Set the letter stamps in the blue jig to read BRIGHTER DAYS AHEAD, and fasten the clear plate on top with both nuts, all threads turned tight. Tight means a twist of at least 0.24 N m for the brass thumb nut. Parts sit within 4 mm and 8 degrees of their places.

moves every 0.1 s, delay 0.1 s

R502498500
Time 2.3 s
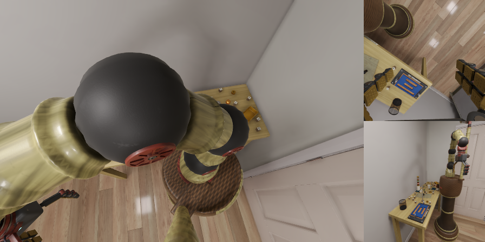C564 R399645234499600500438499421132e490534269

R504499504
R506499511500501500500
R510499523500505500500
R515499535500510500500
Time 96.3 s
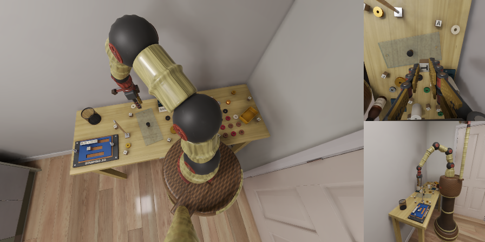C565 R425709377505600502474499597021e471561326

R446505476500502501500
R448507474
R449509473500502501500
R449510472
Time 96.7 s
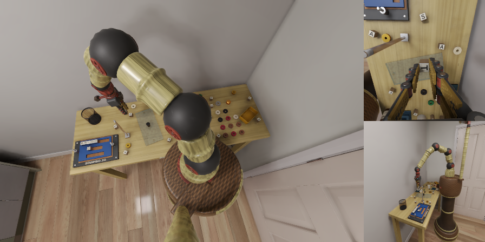C565 R403712366505600502476499597021e459567322

R451512471500502501500
R452513470
R454515469500502501500
R456517468
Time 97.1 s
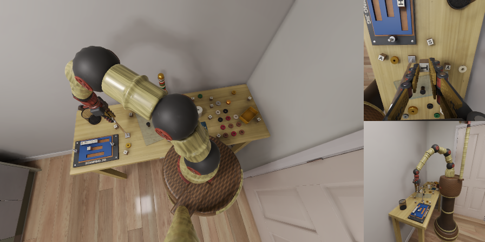C565 R383718354506600502479499598021e447575317

R458519468500502502500
R459520467
R462523466
R465525468
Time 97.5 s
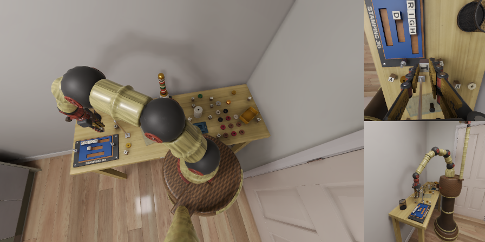C565 R366727341505600502481499598021e435586311

R475530476
R486532486
R495526494
R500515499
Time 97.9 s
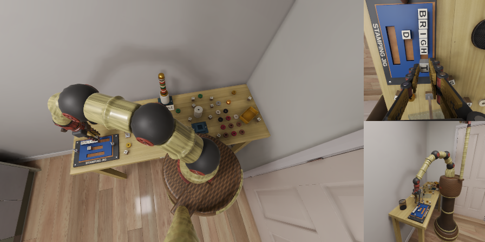C565 R359738334505600502480499598021e430595309

R502506501
hold
hold
hold
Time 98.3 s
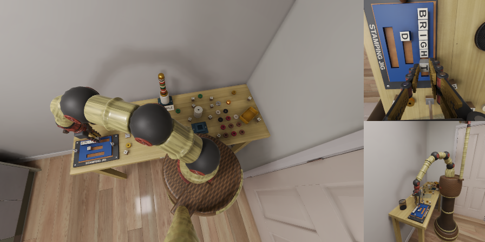C565 R358741334504600502481499598021e428598309

hold
hold
R503498501
R503498502
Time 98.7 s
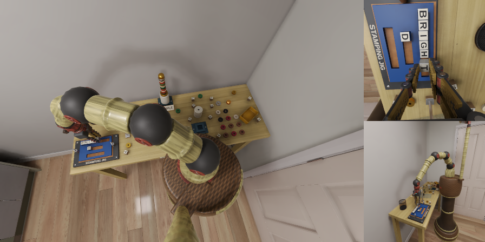C565 R359741334504600502481499598021e428599309

Re499512502
hold
R502498500
hold
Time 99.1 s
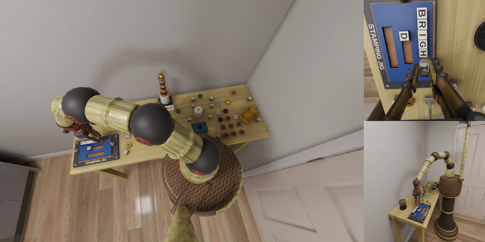C565 R359741334504600502481499598021e428599309

R502500500
R501506500
R501511500
R501513499
R501510499
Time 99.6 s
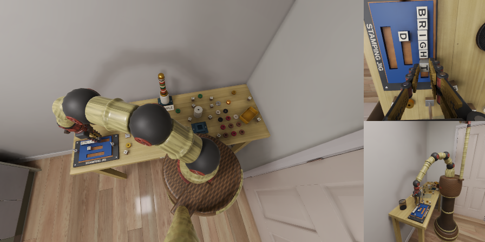C565 R358744334504600502481499598021e427601309

R502507499
R502506500
R502505500
R502506500
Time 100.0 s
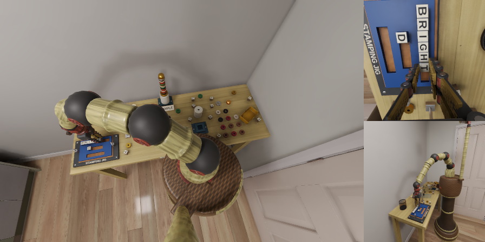C565 R358749334504600502481499598021e426605309

hold
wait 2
R502499500500500500510
R502499500500500500507
hold
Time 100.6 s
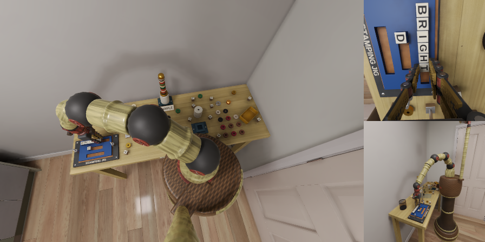C565 R358750334504600502481499598021e426606310

hold
hold
hold
R502496500
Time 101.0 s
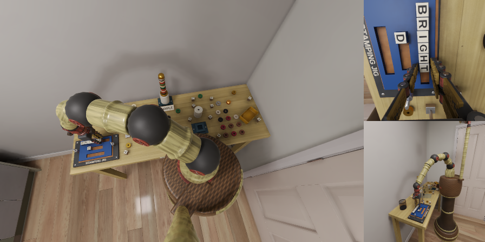C565 R358750334504600502481499598029e426606309

R501490500
R501480500
R502465500
R503453501
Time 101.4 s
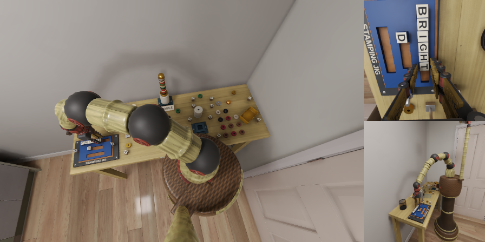C565 R358746334504600502481499598029e428600309

R505444501
R508441501
R512440502
R516441503
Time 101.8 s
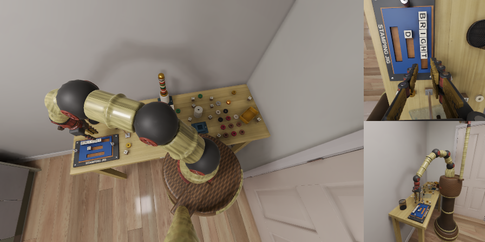C565 R360724334503600502481499598029e435583307

R522444503499499499500
R529447504499497499500
R537453506500494499500
R544459507500491499500
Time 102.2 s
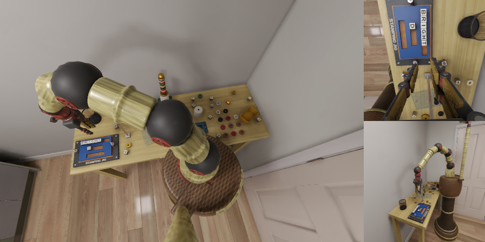C565 R370702335503600502478499597029e448566305

R551468507499488499500
R555475508499487499500
R558482509500487499500
R558485509500488499500
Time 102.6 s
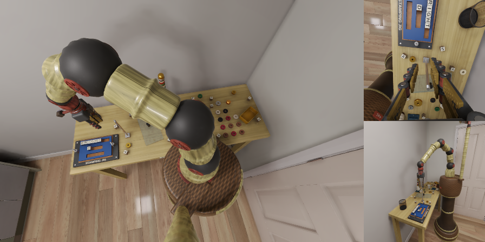C565 R389690338503600502462499593029e464553304

R559489508499488499500
R559491509499487499500
R560495510500487499500
R560497510500487499500
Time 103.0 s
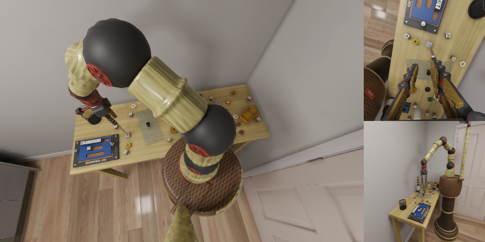C565 R412686342502600502446499584029e480545302

R561498509500488499500
R561500509500488499500
R560501509500487499500
R559503510499487499500
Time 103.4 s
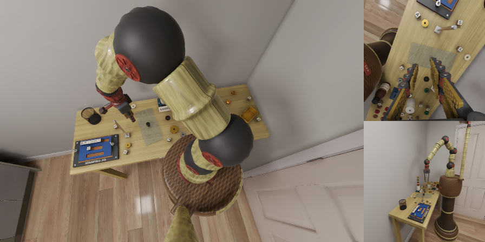C565 R433686345501600503434499575029e490541300

R559505510499488500500
R560506510500488499500
R560506509500487499500
R559507509500487499500
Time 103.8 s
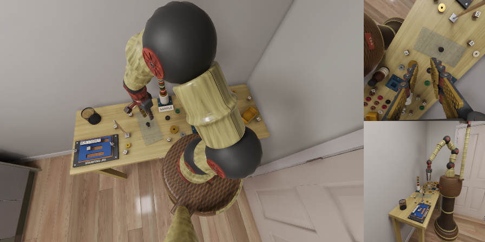C565 R459689349500600502421499561029e503539297

R559508509500488499500
R559509509500488499500
R559509509500487499500
R559509509500487499500
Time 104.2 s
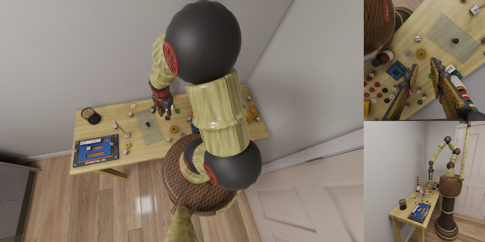C565 R482692353499600502411499546029e510539298

R559509508500487499500
R558510509501487499500
R558510509501488499500
R558510508500488499500
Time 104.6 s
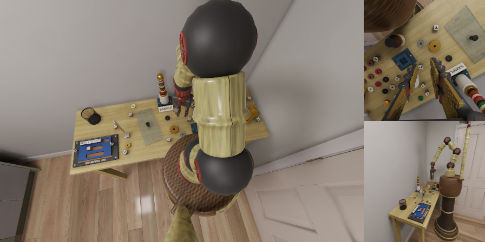C565 R506697357498600502404498529029e515540301

R559511508500487498500
R559511508500487498500
R558511508500488498500
R558512509500488499500
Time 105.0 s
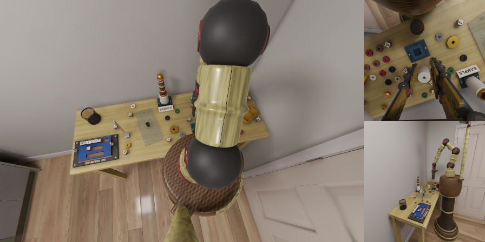C565 R529701361498600501401498512029e523543309

R558513508500487499500
R558513507500487499500
R558512507500487498500
R558512507501488498500
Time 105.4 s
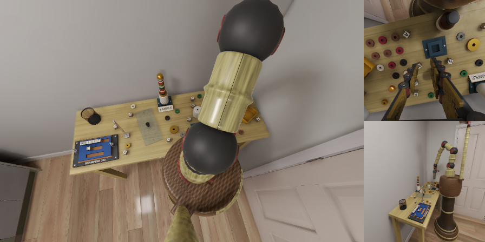C565 R552707364497600501400497494029e535548317

R557513507501488498500
R557514507500487499500
R557514507500487499500
R558514508500487498500
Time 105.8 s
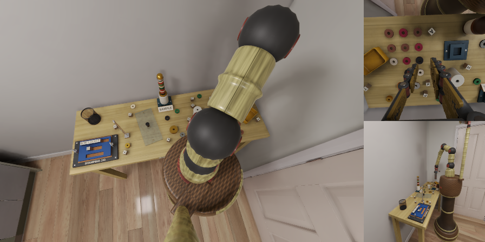C565 R575713368497600500403498476029e548555323

R557515507500488498500
R557515507500488499500
R557516507500488499500
R557516507500488499500
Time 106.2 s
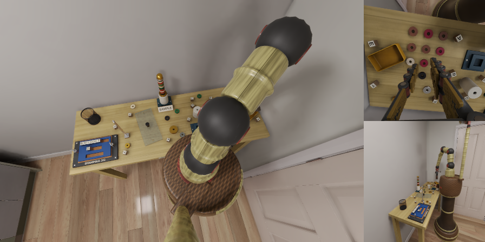C565 R595718370498600500408498462029e559562327

R556517506500490498500
R556516507501493498500
R556517507
R555518507
